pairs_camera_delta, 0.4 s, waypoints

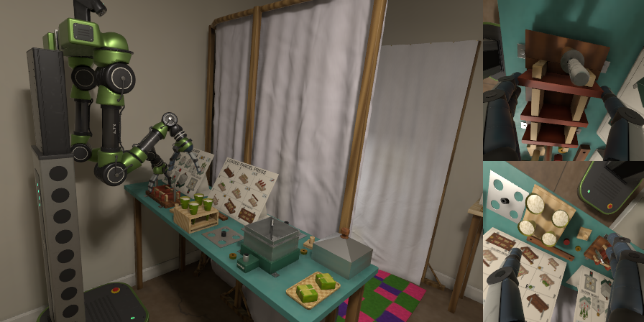R -276 37 1362, -2 97 26, -97 -8 23, 126, tips 0 -75 146, 12 74 147, -12 74 147. L -497 160 1729, -6 97 24, 69 -13 71, 119, tips 0 65 147, 12 -68 147, -12 -74 147. Base. Camera 1436, 6 -97 -23

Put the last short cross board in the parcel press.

R: position x=+0 y=+0 z=+0 thumb thumb_x=+0 thumb_y=+1 thumb_z=+0 index index_x=+0 index_y=+0 index_z=+0 middle middle_x=+0 middle_y=+0 middle_z=-1 | L: position x=+0 y=+3 z=+0 grip=+2 thumb thumb_x=+0 thumb_y=+2 thumb_z=+0 index index_x=+0 index_y=-3 index_z=+0 middle middle_x=+0 middle_y=+1 middle_z=+0 | base forward=+0 left=+0 turn_left=+0.0
